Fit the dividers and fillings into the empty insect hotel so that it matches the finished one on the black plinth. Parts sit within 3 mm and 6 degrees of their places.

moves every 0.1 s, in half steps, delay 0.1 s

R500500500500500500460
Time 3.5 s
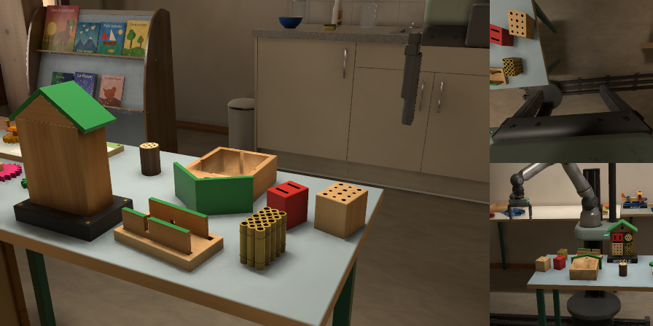C521 R562532361500600500590500457110e483445327

R488500505500506500460
R470500511500518500460
R439500522500534500460
R409500537500550500460
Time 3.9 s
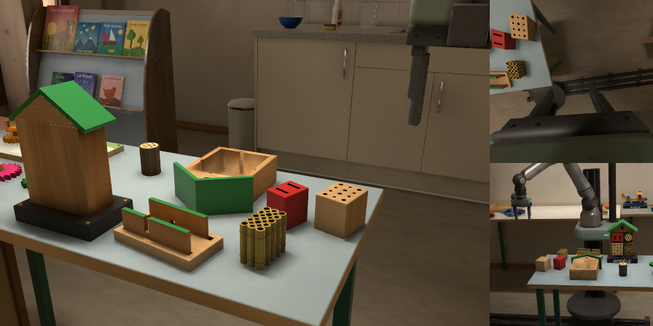C521 R555532363500600500583500445042e478442328

R387498545500562500482
R380498546500568500500
R380504546500568500500
R379514548500568500500
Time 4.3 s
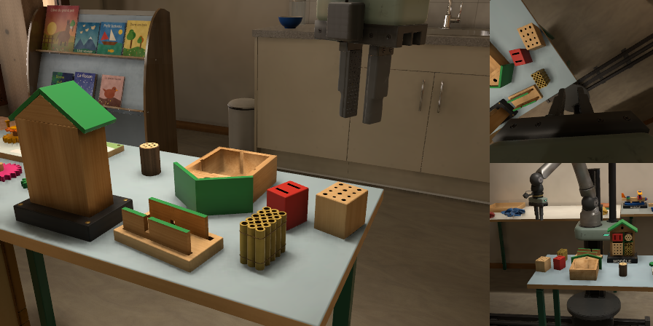C521 R526533375501600500542500409024e461436327

R379538548500568503500
R380570546500570503500
R380596546501570501500
R379606548500568500500
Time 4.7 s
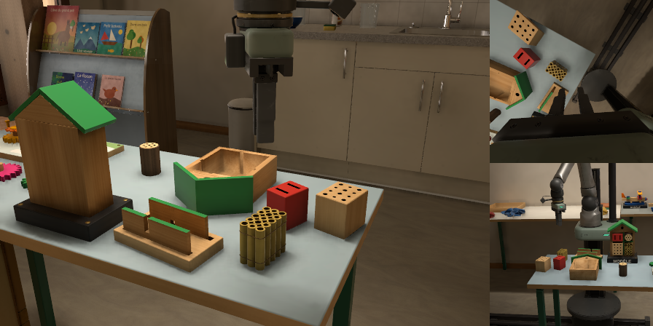C521 R499549385500600500491500400024e454434330

R380608546500568500500
R384606545501566501500
R406586536501556501500
R435560527500540500500
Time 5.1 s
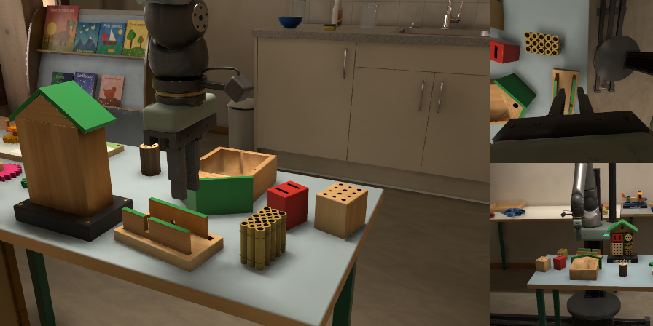C521 R479569393500600499452499412024e452439344

R462532515501522499500
hold
hold
R501500499
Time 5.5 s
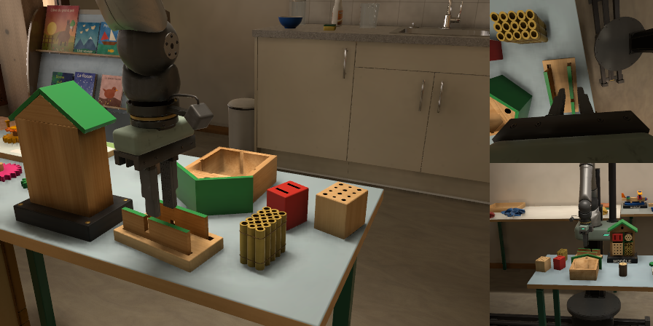C521 R474573395501600500444500417024e451440348

hold
R501508501
R500522503
R500536503499502501500
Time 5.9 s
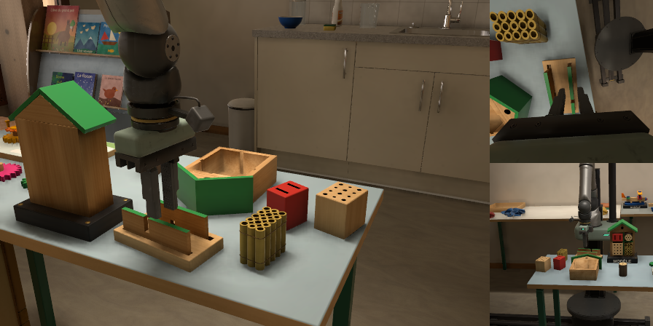C521 R474575395500600500444500417024e452441350

R500544500
R500542500
R500532500
R500520500
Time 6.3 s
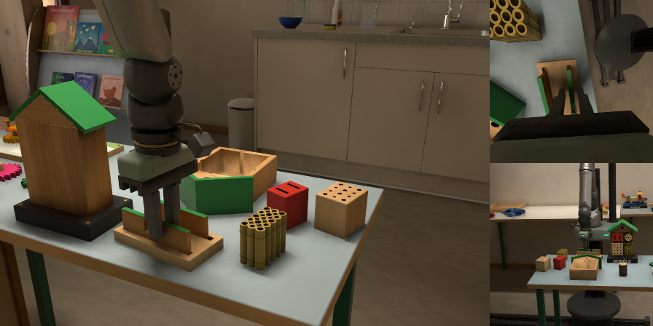C521 R474584395500600499443499418024e454446357

hold
hold
R500500500501500499477
hold
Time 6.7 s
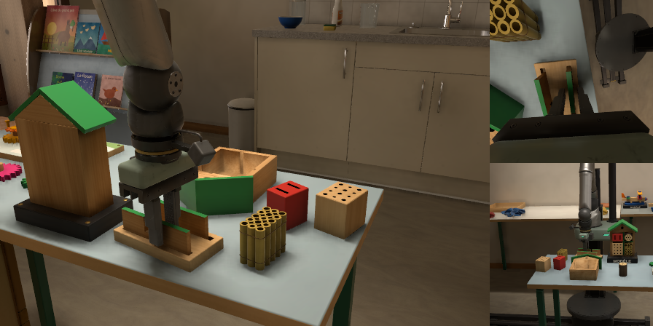C521 R474585395500600500443500418024e455446358

hold
hold
hold
R500488500
R500472500
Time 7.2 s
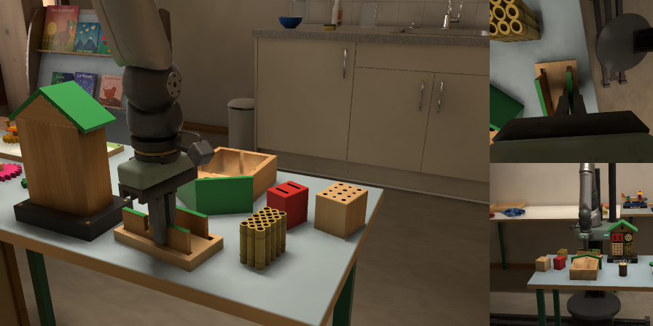C521 R474584395500600500443500418007e454446357

R501448501500498500500
R504424507499494501500
R510420529500478500500e494476454
R521432559499454499500
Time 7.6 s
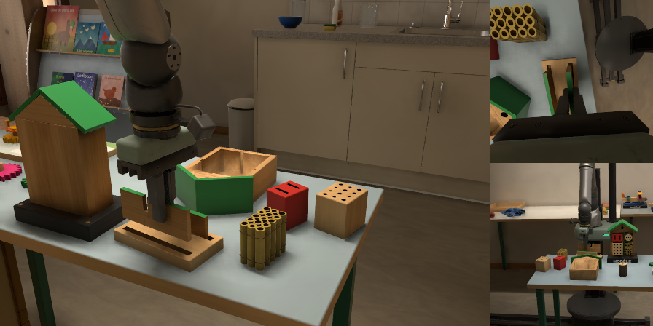C521 R474571397500600500447500415007e451440347

R533458587499436499500
R537482604499424499500
R538496611500418497500
R540500612501416499500
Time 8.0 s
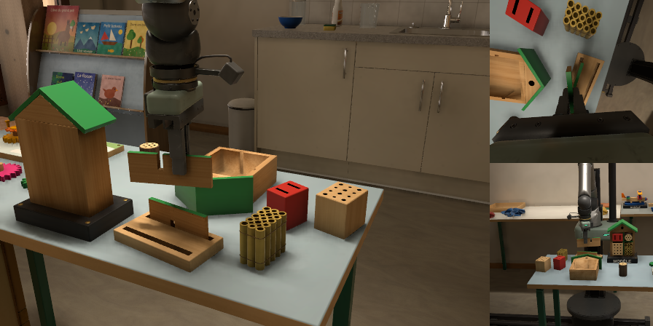C521 R482564419502600499502499400007e458446355

R538502614501416499500
R540502612503416497500
R537500612503416497500
R538500611503416497500
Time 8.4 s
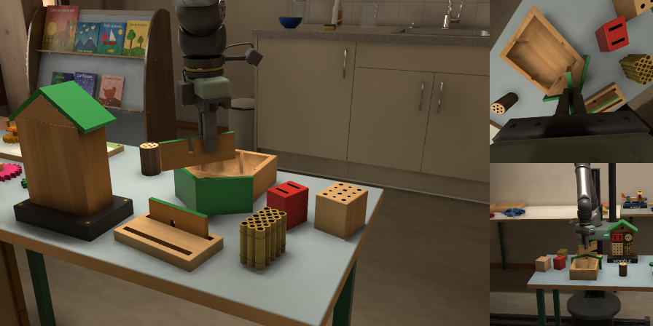C521 R491564444503600502562500422007e468459368

R535502598503428497500
R526502576504444499500
R516508548503464500500
R507518520501484499500
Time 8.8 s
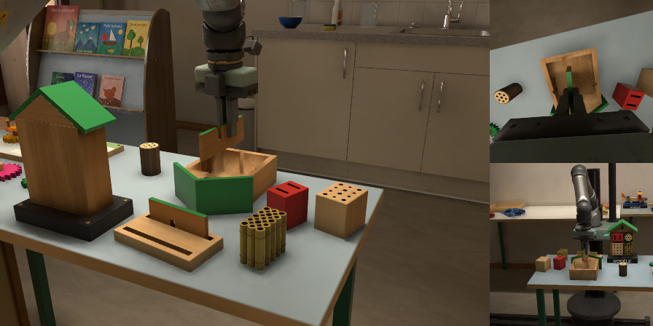C521 R496564460502600504588500453007e475472377

R501518504
hold
hold
hold
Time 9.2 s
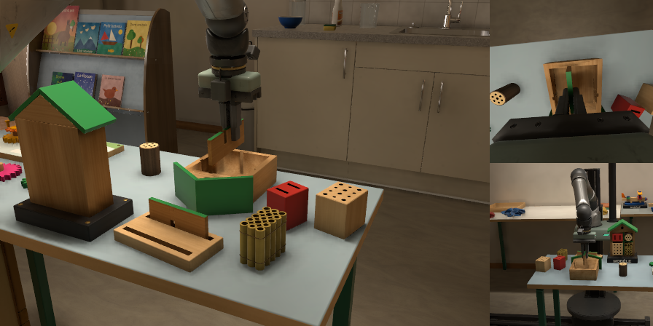C521 R497567461502600505590500456007e475473378

R499508499
R499518499
R499520499
R500518500
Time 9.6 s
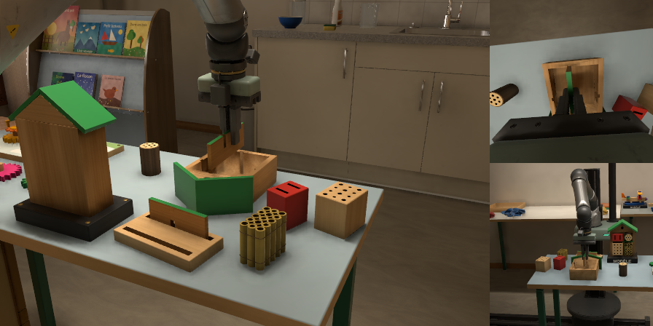C521 R497570461502600505590500456007e475474378

R499514499
R499514499499500501500
R499518499494500503500
R500526500493500504500
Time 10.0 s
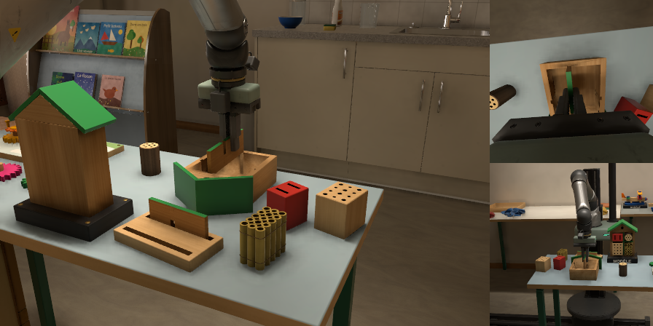C521 R497573461502600503590500456007e476477380

R501534501494500503500
R501538501
R499536501499500501500e510524508
R500530500
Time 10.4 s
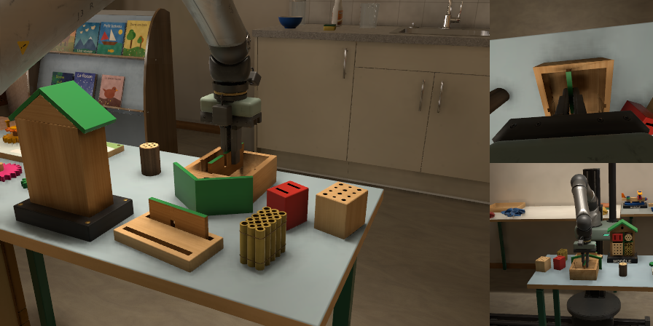C521 R497582461500600500590500456007e477483382

R501520501
R500512500
R500506500
hold
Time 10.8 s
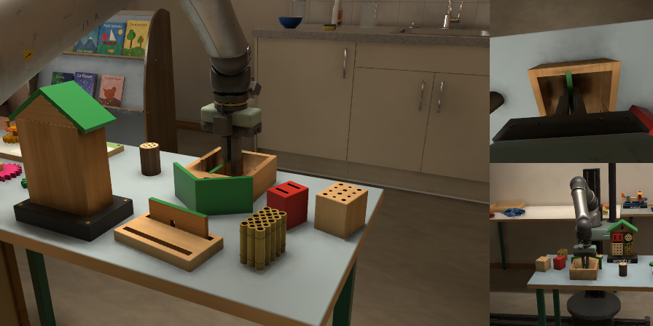C521 R497584461500600500590500456007e478484383

hold
R500502500500500500513
hold
hold
hold
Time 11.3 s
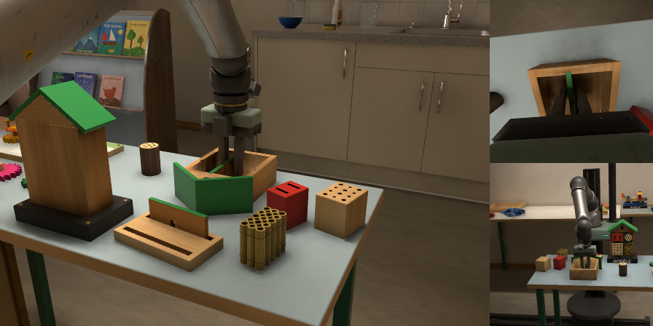C521 R497585461500600500590500456020e478485383

R500492500
R500476500
R496454490500492500500
R491432475500482500500
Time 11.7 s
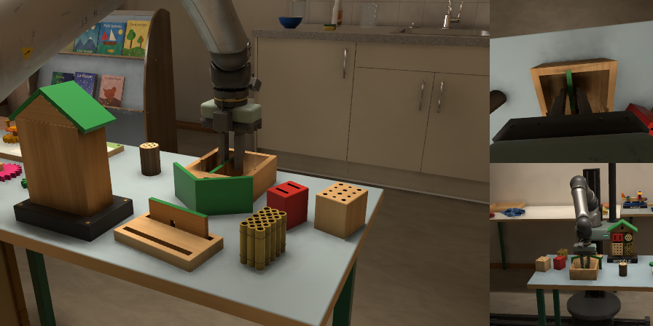C521 R496578460500600500592500460020e477481381

R484424450500464500500
R476438422500442500500
R468460402500426500503
R466482394497420500500
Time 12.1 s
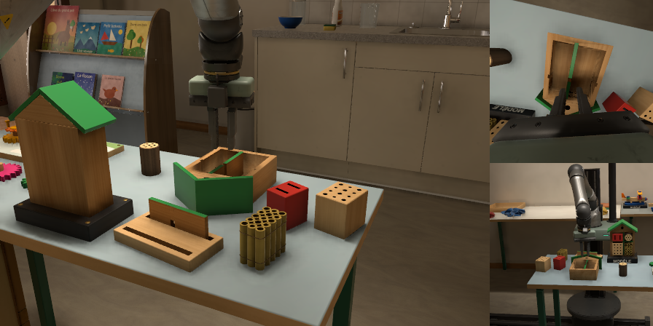C521 R491566445500600501600500497023e477463367

R466496391497418500500e511442423
R466502394499420501500
R466508394500420500500
R465520396500422500500
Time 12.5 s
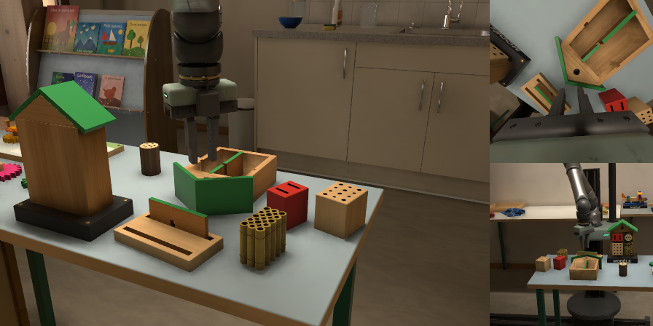C521 R484566421501600501583499556023e478451351

R472528412499434501500
R480532440499454501500
R489526467499474501500
R495512486
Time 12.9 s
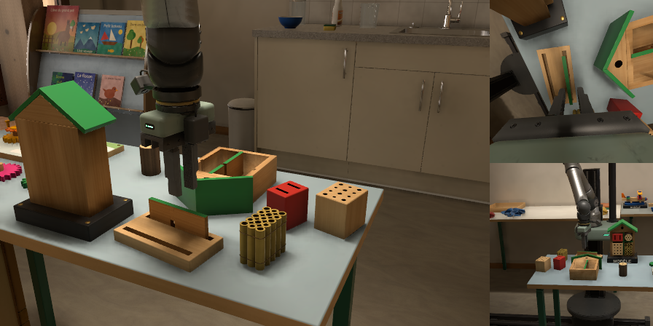C521 R479572407500600500557500582023e479448344

hold
hold
R500500503500500500500
R501508501
R501524501
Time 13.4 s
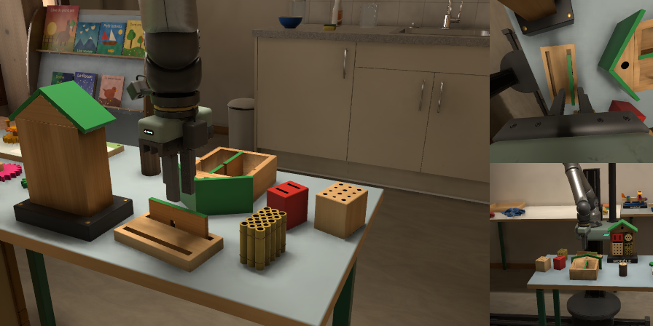C521 R479573407500600500556500583023e479449345

R501536501
R500544500
R500542500
R500534500
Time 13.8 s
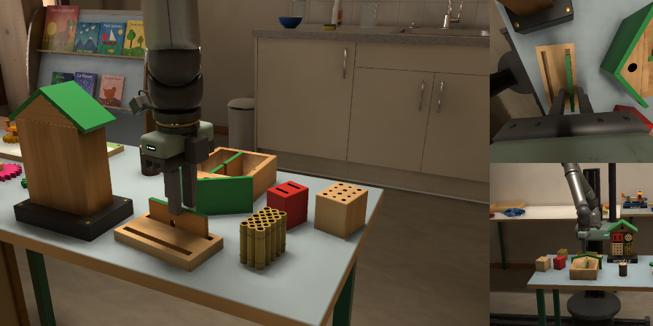C521 R479581407500600500556500583023e482453350

R500522500
hold
hold
hold
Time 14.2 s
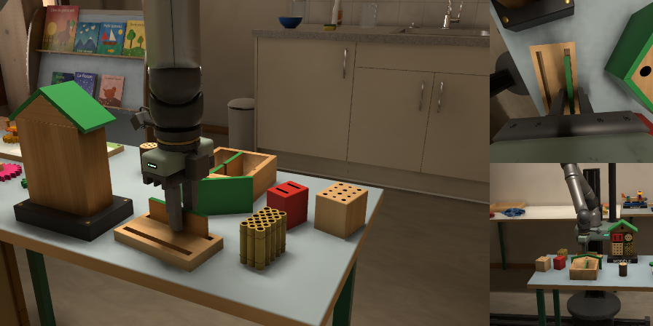C521 R479585407500600500556500583023e482455352

R500500500500500500477
hold
hold
hold
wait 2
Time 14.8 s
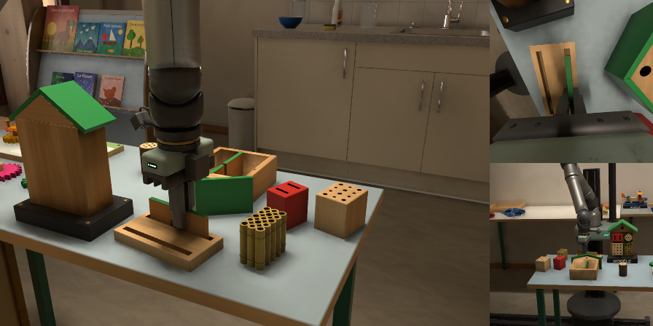C521 R479585407500600500556500583007e482455352

R500492500
R500476500
R504452507
R509428522500498500500
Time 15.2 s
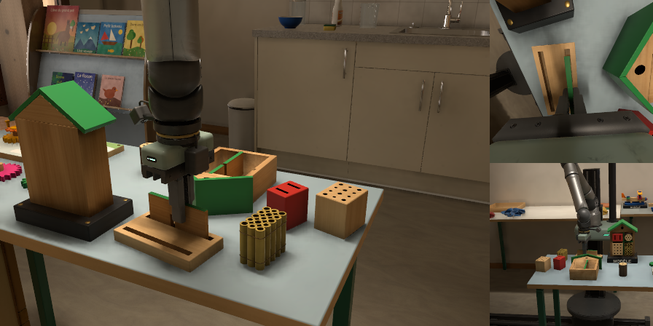C521 R480577408500600500556500583007e481452349

R520414549501494501500
R531414579501492501500
R540434598501492504500e529530523
R543462607501490504500e537550544
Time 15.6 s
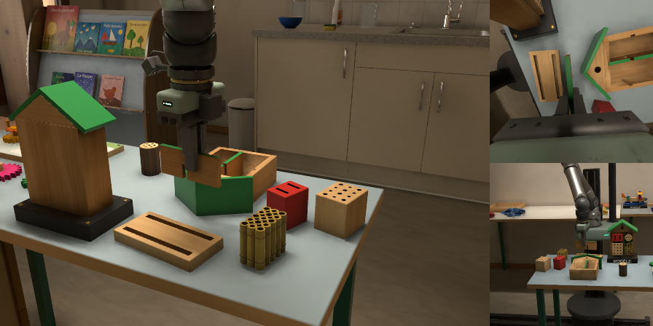C521 R486562423498600501552500585007e483453348

R546484610503490503500e535564560
R544496608503490503500
R539510594503490503500
R530526572503494500500
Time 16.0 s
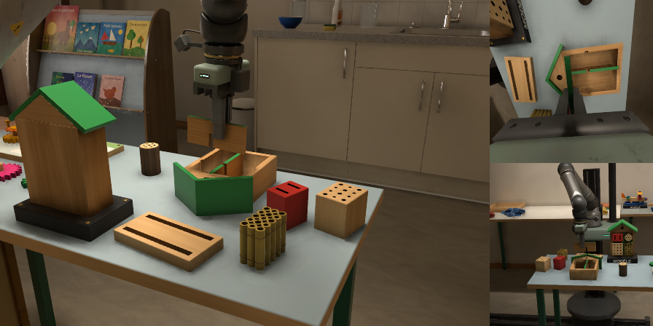C521 R496561448495600502545501589007e490468361

R518534546501496499500
R507534520501498499500
R503526503
R499512499
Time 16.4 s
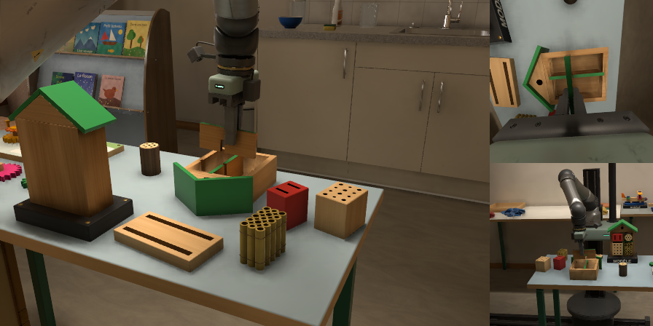C521 R498567452495600502544500590007e491475367

hold
hold
R499510501
R499520501
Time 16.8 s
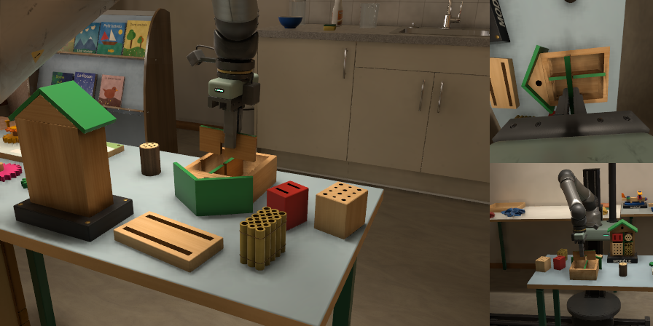C521 R497568452495600502544500590007e491475367

R500522500
R500518500
R501514499
R501512499499500499500
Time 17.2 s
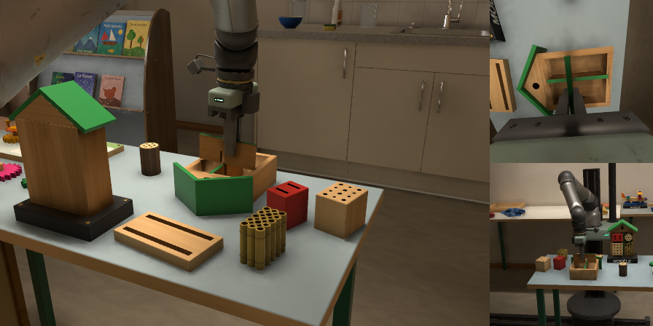C521 R497572452495600502544500590007e491477368

R501516499499500496500
R499524501496500493500
R499532501497500494500
R499536501499500496500
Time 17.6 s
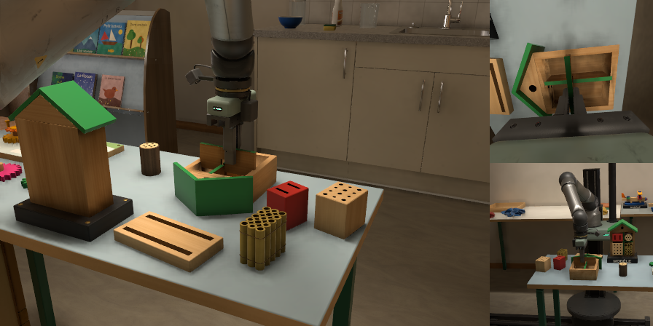C521 R497577452499600500544500590007e490479371

R500536500
R500532500
R501522499
R500510500
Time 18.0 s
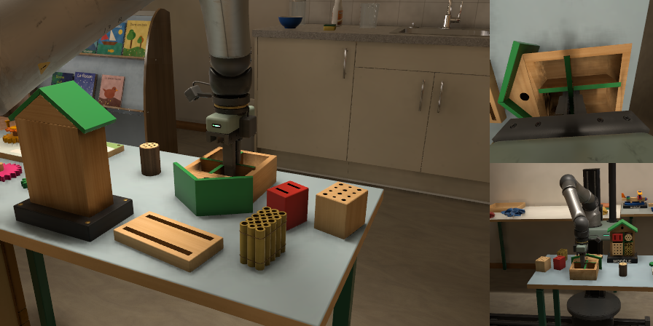C521 R497584452500600500544500590007e490482373

R500504500
R500502500
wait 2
R500502500500500500513
hold
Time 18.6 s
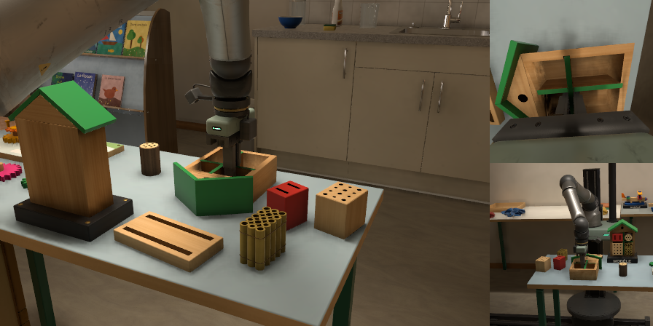C521 R497585452500600500544500590020e490482373

hold
hold
R500492500
R500478500
R501458499
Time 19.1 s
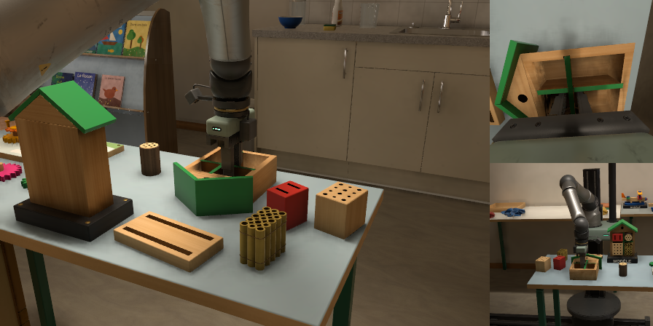C521 R497583452500600500544500590020e490481372

R503438497
R515440481500506500500
R535458458500516500500e513464458
R551480435499524501540e522466447
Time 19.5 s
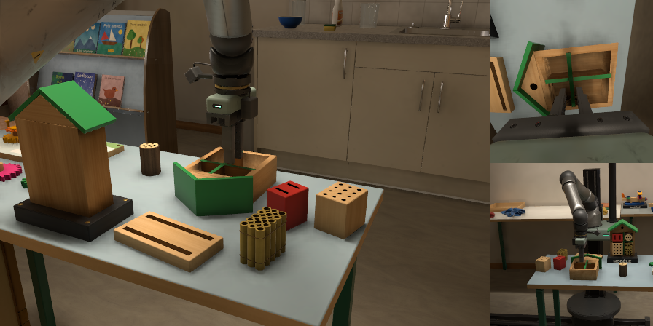C521 R500572449500600500547499588020e490473366

R565492420499530501540e524466440
R569498413500532500539
R569500413500532500500
R557504426500528500500
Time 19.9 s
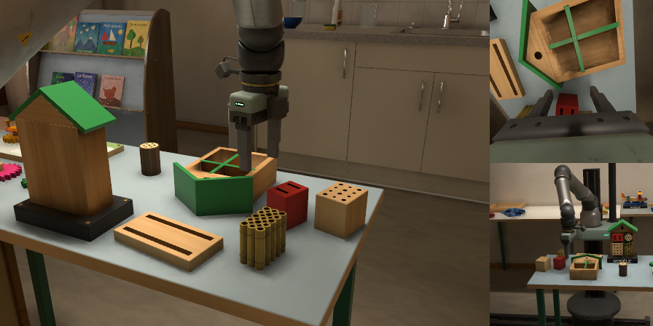C521 R516570429500600500568500574074e495466353

R541508450500518500500
R521508473500510500500
R509504489
hold
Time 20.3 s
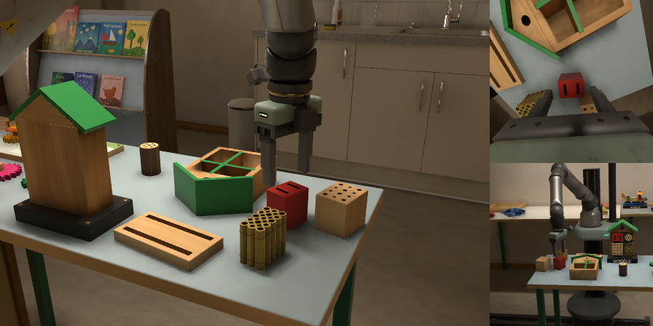C521 R522572421500600501574500567074e497464349

hold
hold
R500516500
R501530501500502500500
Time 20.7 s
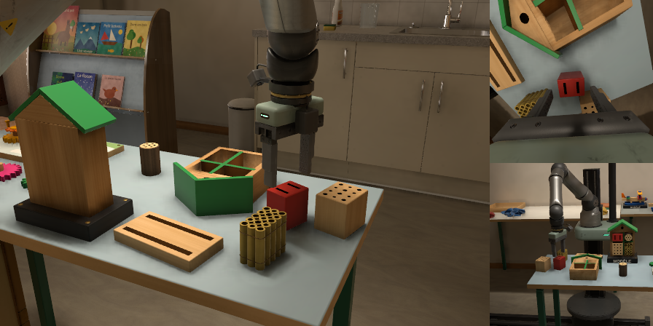C521 R522573421500600501574499567074e497465349

R501534501
R500528500500500500500
R499516499
R500506500
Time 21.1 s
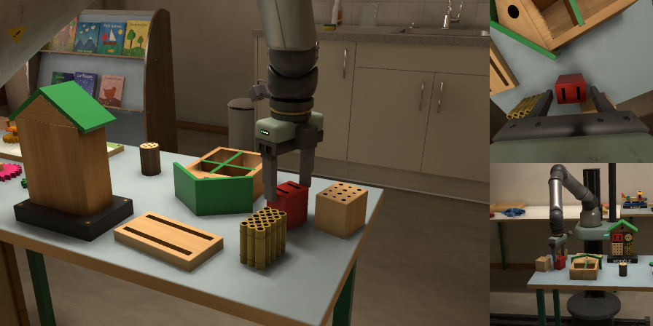C521 R522579422500600500575500566074e498468351

hold
hold
R500498500500500500460
R500498500500500500460
R500500500500500500460
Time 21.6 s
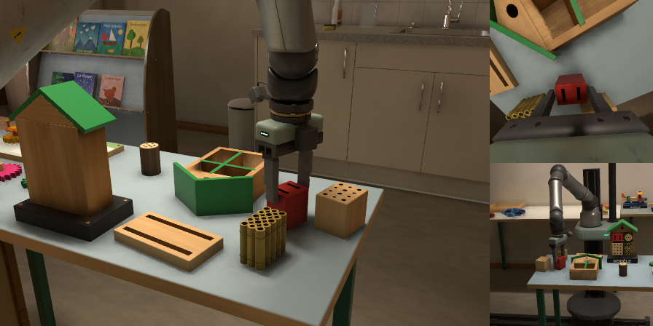C521 R522579422500600500575500566057e498468351

R500500500500500500490
R500492500500500500490
R500476500500500500490
R496450504500506500500
R485424513500518500500
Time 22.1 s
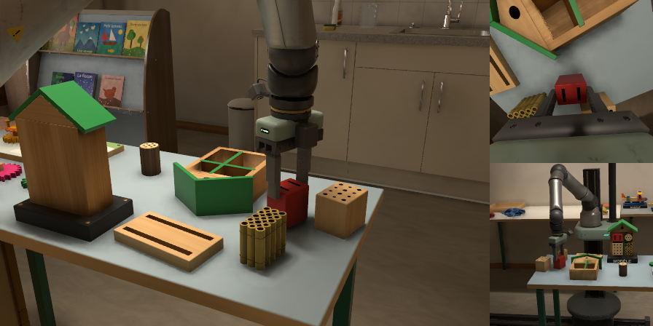C521 R522573422500600500576500565057e497465350

R473408527500538500500
R458410540500560500500
R448430550499572501500e452478525
R444460554499578501500e459492535
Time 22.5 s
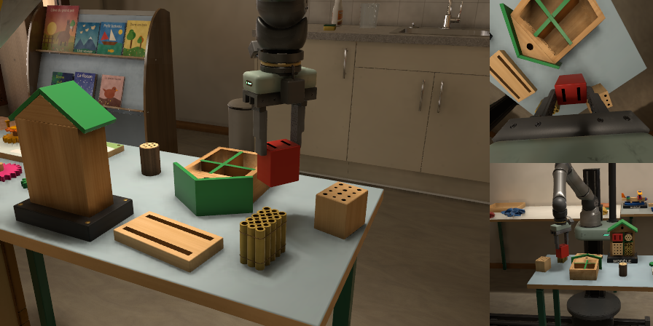C521 R513555430500600500596500529057e486458352

R444484554500580500500e461500541
R444494554500580500500
R451506544500570500500
R463520536500556500500
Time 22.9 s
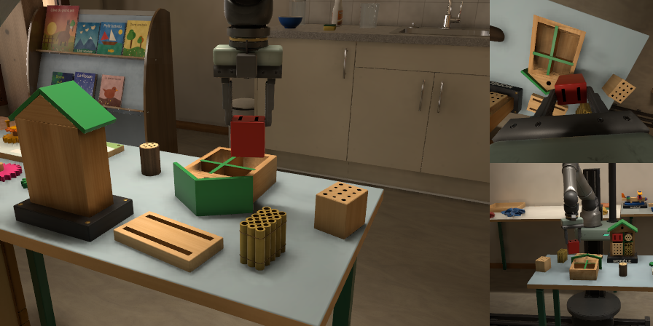C521 R501553441500600500596500472057e478459361

R476528524500536500500
R490532509500516500500
R499526501
hold
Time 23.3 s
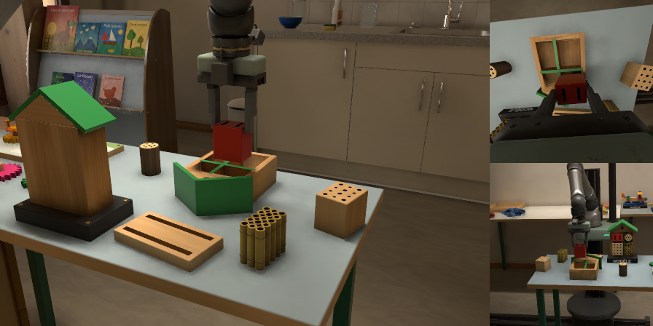C521 R498559444500600500590500456057e477461366

R500502500
hold
hold
R500508500
R499518499
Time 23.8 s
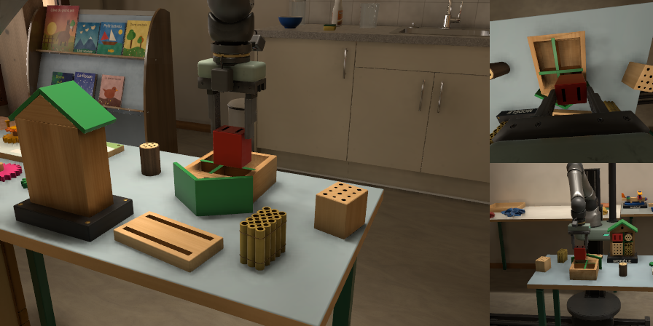C521 R498560444500600500590500457057e477462366

R500528500
R500532500
R500542500
R500548500
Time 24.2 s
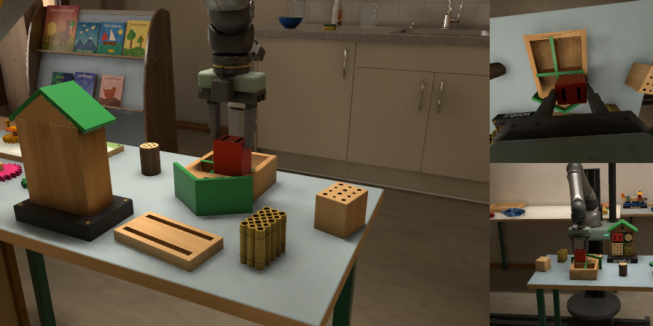C521 R498568444500600500590500457057e478465368

R500546500
R499538499
R500526500
R500514500
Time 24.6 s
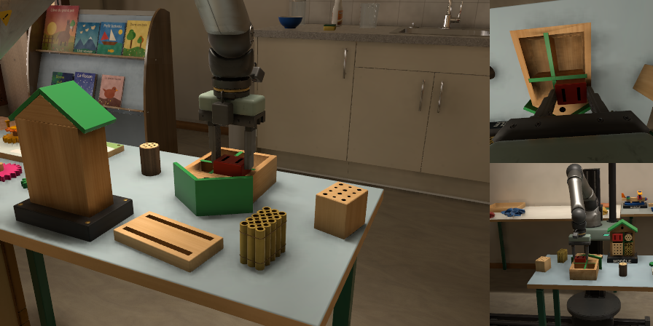C521 R498576444500600500590500457057e479468371

hold
hold
R500502500500500500510
hold
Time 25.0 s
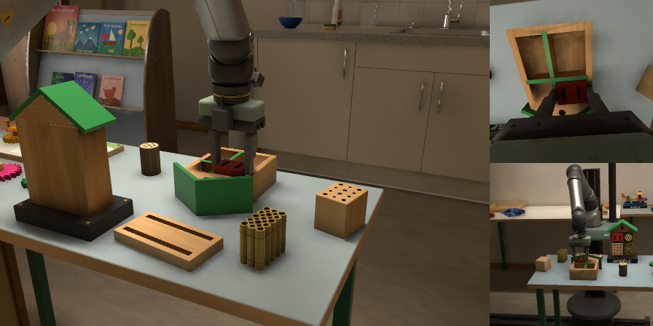C521 R498577444500600500590500457057e479468371

hold
hold
R500494500
R500482500
